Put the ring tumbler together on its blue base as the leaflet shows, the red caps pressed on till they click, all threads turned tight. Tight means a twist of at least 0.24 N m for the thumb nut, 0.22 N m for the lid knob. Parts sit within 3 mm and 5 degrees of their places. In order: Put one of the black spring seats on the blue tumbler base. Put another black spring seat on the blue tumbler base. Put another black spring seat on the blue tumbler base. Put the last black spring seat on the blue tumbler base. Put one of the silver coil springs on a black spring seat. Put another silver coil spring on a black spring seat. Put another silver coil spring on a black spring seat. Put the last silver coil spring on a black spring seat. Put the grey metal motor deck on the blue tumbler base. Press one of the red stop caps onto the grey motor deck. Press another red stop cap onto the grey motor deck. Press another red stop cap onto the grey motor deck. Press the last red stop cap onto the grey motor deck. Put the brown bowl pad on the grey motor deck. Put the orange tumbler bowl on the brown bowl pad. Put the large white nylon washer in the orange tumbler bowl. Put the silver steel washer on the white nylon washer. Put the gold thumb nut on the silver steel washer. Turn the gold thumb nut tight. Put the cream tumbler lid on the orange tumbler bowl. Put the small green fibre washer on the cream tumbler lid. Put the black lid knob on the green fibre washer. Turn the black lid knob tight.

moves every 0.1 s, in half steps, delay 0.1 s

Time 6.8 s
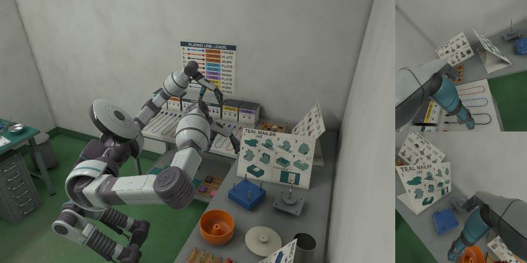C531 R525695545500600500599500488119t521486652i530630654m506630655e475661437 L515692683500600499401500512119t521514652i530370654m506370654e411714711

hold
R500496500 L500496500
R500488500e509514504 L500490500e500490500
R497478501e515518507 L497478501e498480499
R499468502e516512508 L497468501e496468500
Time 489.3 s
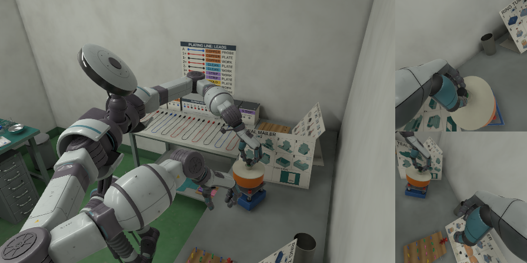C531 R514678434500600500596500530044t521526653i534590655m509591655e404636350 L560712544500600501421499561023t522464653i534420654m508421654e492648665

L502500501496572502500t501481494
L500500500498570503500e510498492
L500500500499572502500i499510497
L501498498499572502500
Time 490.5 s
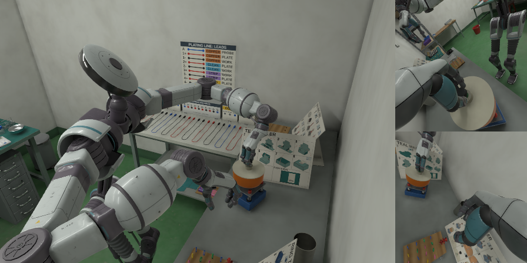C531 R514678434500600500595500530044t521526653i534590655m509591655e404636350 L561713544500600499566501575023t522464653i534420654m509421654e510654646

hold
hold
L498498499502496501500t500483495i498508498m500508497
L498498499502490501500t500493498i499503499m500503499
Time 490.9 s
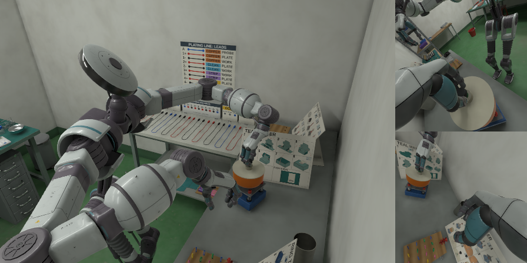C531 R514678434500600500596500530044t521526653i534590655m509591655e404636350 L561713544500600499566501575023t522464653i534420654m509421654e510654645

L499498502502478501500t500501500i500499500m500499500
L499500502501464498500
L499500502501436498500t501500500i500499500m500499500e458488551
L499500502501410498500t501500500i500499500
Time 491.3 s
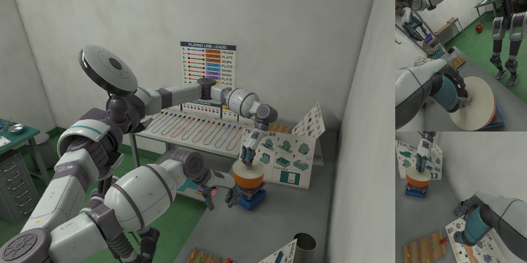C531 R514678434500600500595500530044t521526653i534590655m509591655e404636350 L561712544499600500551500586027t521467653i534419654m509419655e506653651

L498498503498404499500t501501500i500497500m500498500
L498500503497410498500t501503500i500496500m500496500e444482557
L499498502497418498500i500497500
L498500499498424499500t500501500i500499500
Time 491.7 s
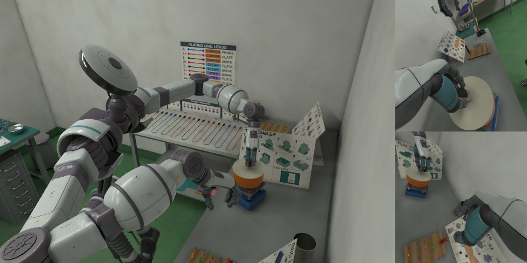C531 R514678434500600500595500530044t521526653i534590655m509591655e404636350 L561712544499600501489499599032t522469653i534415654m509416655e495650662

L499498497499428497500m500499500
L500500500499430497500t499500500
L500498500499432497500
L500500500499432497500
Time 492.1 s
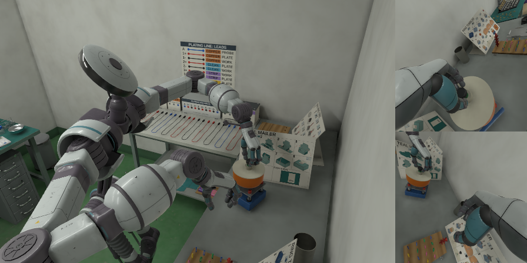C531 R514678434500600500595500530044t521526653i534590655m509591655e404636350 L561712544498600500442499582034t522469653i534415654m509415655e491648665

L500500500499428497500
L500500500499422497500
L501498498502416497500
L499500497504408498500
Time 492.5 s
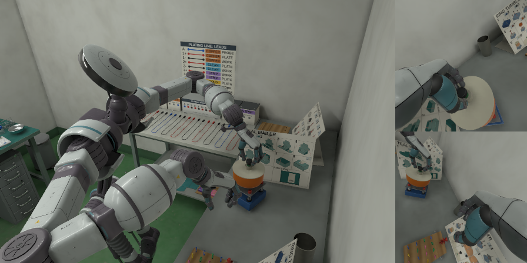C531 R514678434500600500595500530044t521526653i534590655m509591655e404636350 L560713544498600499409499542034t521469653i534415654m509415655e494650663

L500500496504400498500e568506434
L502500497501394498500
L502498497504394498500e580508409
L499502497506422499500
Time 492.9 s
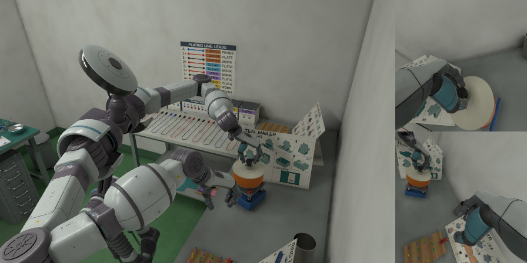C531 R514678434500600499596500530044t521526653i534590655m509591655e404636350 L560712544499600497404498473034t521469653i534415654m509415655e508652648

L499500497506464499500
hold
hold
hold
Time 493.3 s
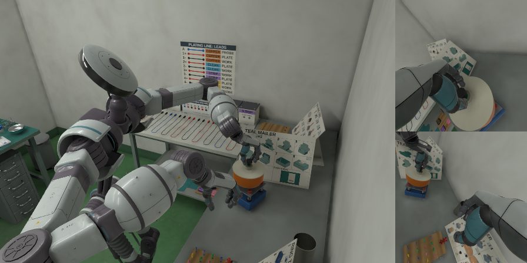C531 R514678434500600500595500530044t521526653i534590655m509591655e404636350 L560713544500600499413499450034t521469653i534415654m509415655e512653643

L500500500
Lt500498500i500502500m500503500
Lt500496500i500504500m500505500
L500500500500504500500t500496500i500504500m500505500
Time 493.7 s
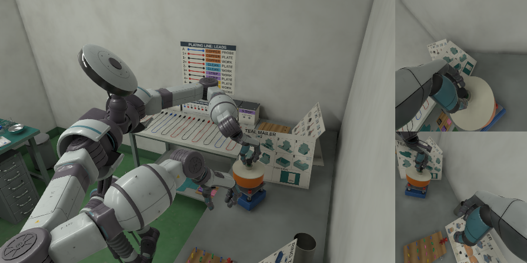C531 R514678434500600500596500530044t521526653i534590655m509591655e404636350 L560713544500600500413499450032t521468653i534416654m509416655e512653643

L499500502500506500500t500496500i500504500m500505500
L501500503500508500500t500499500m500501499
L502500501500510500500t501486497i499506499m500507497
L500500500500514500500t502474491i498512496m499512494
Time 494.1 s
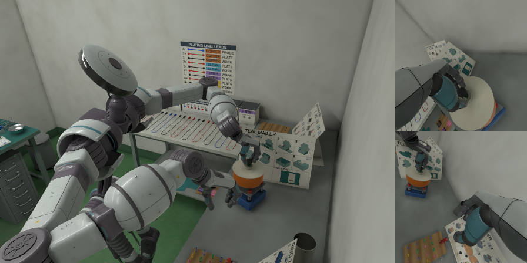C531 R514678434500600500596500530044t521526653i534590655m509591655e404636350 L560713544500600500411499454027t522467653i534419655m509419655e511653644

L500500500500522500500t502469489i498513495m499514494
L502500501500538500500t501473491i498512496m499513495
L501500503497568501500t502473491i498513496m500513495e449486557
L501500503497590501500t502473491
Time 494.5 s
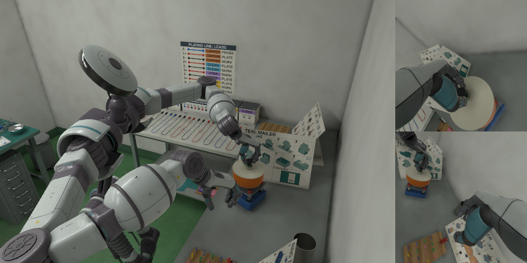C531 R514678434500600500595500530044t521526653i534590655m509591655e404636350 L560713544499600501403499474023t522464653i534421654m508421654e505652651

L501500503497600501500t502474492i498512497m500513496
L501500503497598501500t501475492m500512496e437490562
L502500501496590500500t501476493i498512497
L502500501496580500500t501478493i498511497m500511496e465482532
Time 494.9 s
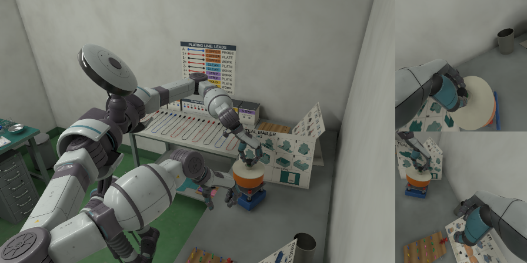C531 R514678434500600500596500530044t521526653i534590655m509591655e404636350 L560713544499600501409499541023t522464653i534420654m509421654e493649663

L502500501497576501500t501479494i499510497m500510496
L502500501499574502500t501480494i499509497
L502500501498572503500t500481495m500509497
L502500501496570502500t500482495i498508498
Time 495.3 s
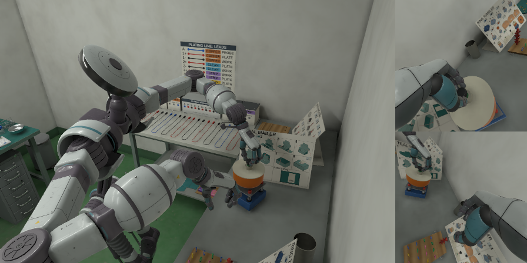C531 R514678434500600500596500530044t521526653i534590655m509591655e404636350 L560712544500600501437499578023t522464653i534421654m509421654e491648665

L502500501497572501500
L500500500499572502500
L500500500501576503500
L500500500501586503500t500483495
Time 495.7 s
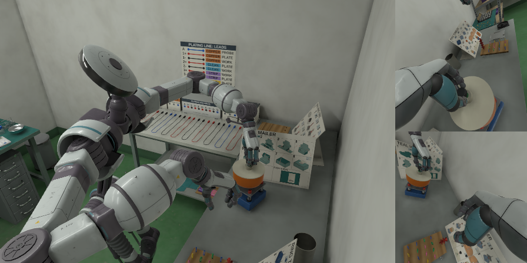C531 R514678434500600500596500530044t521526653i534590655m509591655e404636350 L561712544500600500488500599024t521464653i534420655m509420654e496651661

L501500498501594503500
L501500498501600503500e568512425
L501500498502594501500m499509497
L500500500502560501500
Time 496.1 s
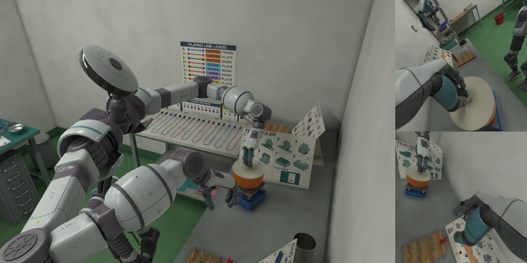C531 R514678434500600499596500530044t521526653i534590655m509591655e404636350 L561712544500600499552501585024t521464653i534420655m509420655e508654648

hold
L500498500
hold
hold
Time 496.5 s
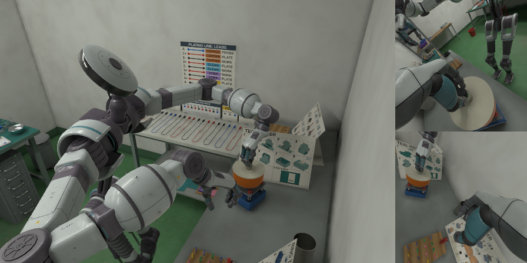C531 R514678434500600500596500530044t521526653i534590655m509591655e404636350 L561713544500600499566501575024t521465653i533420655m508421655e510654645

hold
hold
L498498499
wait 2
L500498500500498500500t500488497i499506498m500506498
L498498499500492500500t500496499i500502499m500502499
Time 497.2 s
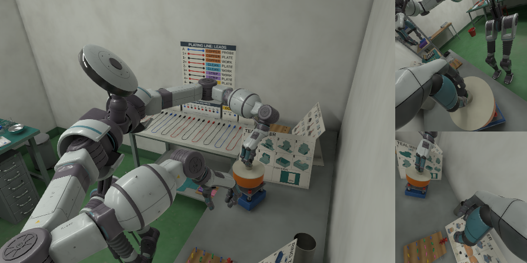C531 R514678434500600500595500530044t521526653i534590655m509591655e404636350 L561713544499600500566501575024t521465653i533420655m508421655e510654645

L498498499500478500500t500501500i500499500m500499500
L500498500500462500500e476492530
L499498502501436498500t501500500i500498500m500499500
L499498502501412498500t501500500m500499500
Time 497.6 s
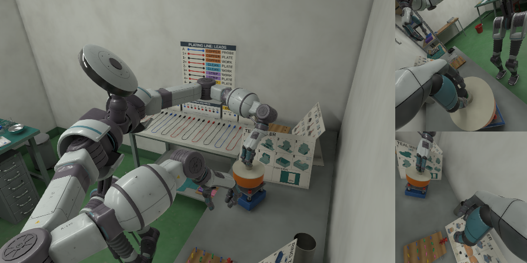C531 R514678434500600500595500530044t521526653i534590655m509591655e403636350 L561712544499600500550500587027t521467653i534419655m508419655e506653651

L496502502500406500500t501503500i500497500m500496500e438484567
L498500503498410499500t500504500i500496500
L500498500497418498500m500497500
L498500499497424498500t500501500m500498500
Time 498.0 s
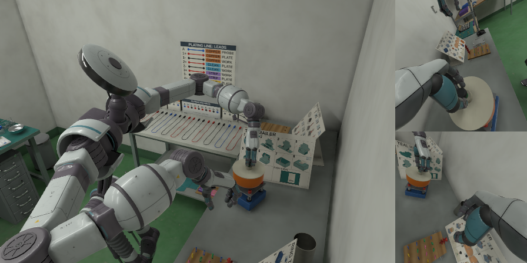C531 R514678434500600500595500530044t521526653i534590655m509591655e403636350 L561712544499600501488499599034t521470653i534415654m508416655e495650662

L498502499499430497500t500499500e471484527
L500500500499432497500m501499500
L500498500499432497500
L499500502499430497500
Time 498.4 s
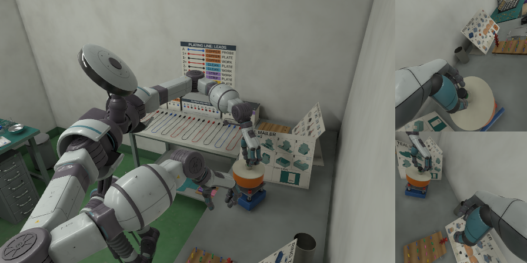C531 R514678434500600500596500530044t521526653i534590655m509591655e404636350 L561712544499600500443499582035t521470653i534414654m509414655e491648665

L500500500501428498500
L500500500501422498500
L501500498501416498500
L501502498502408497500
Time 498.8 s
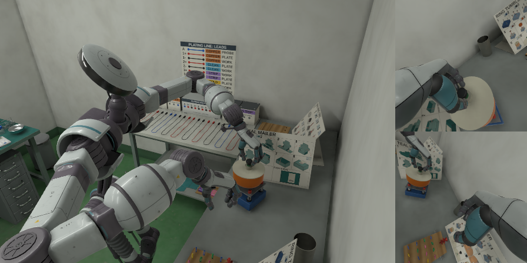C531 R514678434500600500596500530044t521526653i534590655m509591655e404636350 L560712544498600499413499549035t521470653i534414654m509414655e493649664

L501502498504400498500e568510434
L499500497503396499500
L501500498504394500500
L501500498506422499500e561508423
